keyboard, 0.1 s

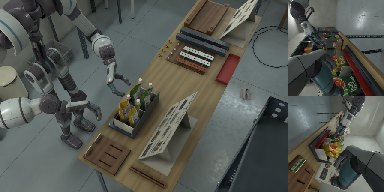R -281 1304 793, 66 52 -54, 64 -1 77, 34, tips 21 31 153, 30 85 154, 5 85 154. L -133 1372 1067, 75 56 -36, 41 3 91, 72, tips 21 -10 154, 30 -104 155, 6 -102 155. Base. Camera 1499, -1 81 59, 100 1 0

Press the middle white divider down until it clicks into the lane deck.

L> a3 f4 s3 k1 l1 x16 thumb 0 -3 0 index 0 3 0 middle 0 3 0
